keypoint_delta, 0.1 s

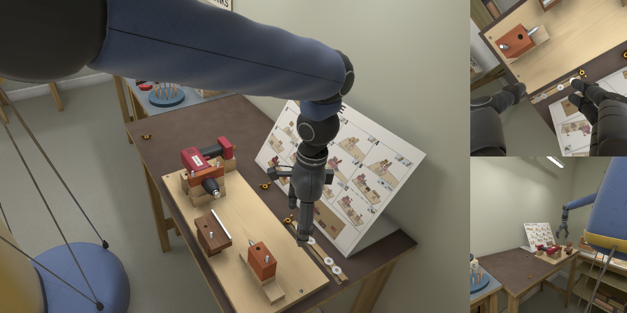R 153 597 509, 0 100 0, 9 0 100, 83, tips 0 -54 177, 15 52 178, -15 50 178. Base. Camera 749, 0 63 78, 100 0 0

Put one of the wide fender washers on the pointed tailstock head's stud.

R508500506508500507490500491t500504500i500495500m500495499
